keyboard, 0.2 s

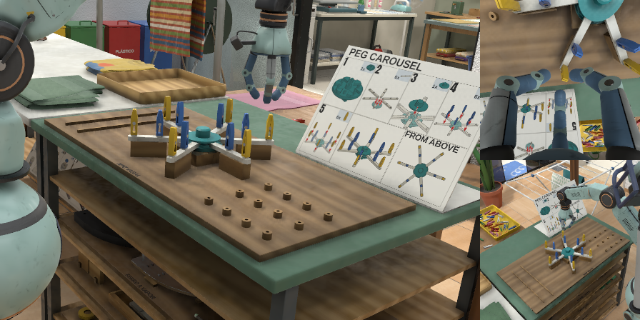R 82 291 1308, 0 100 0, -4 0 100, 31, tips 0 -24 147, 21 12 147, -20 12 147. Base. Camera 1302, 3 32 95, 100 -8 0

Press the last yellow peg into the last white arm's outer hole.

> d11 f26 w14 q5
